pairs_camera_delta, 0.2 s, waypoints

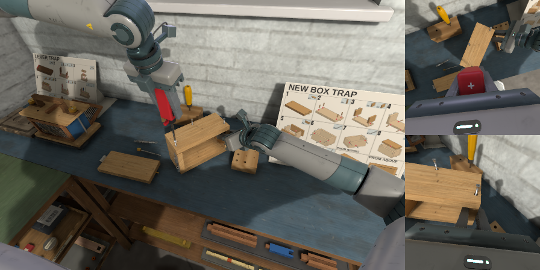R 78 -1 805, -40 -5 91, 85 -39 35, 19. L -92 -68 580, 15 53 84, 89 29 -34, 42. Base. Camera 636, -4 -71 -70

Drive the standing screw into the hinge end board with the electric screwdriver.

R: position x=+0 y=-1 z=+1 rotation rx=+0.2 ry=-0.3 rz=-0.6 grip=-19 | L: position x=-1 y=+12 z=+13 rotation rx=-0.8 ry=+0.3 rz=+0.2 grip=-10 | base forward=+0 left=-1 turn_left=+0.0
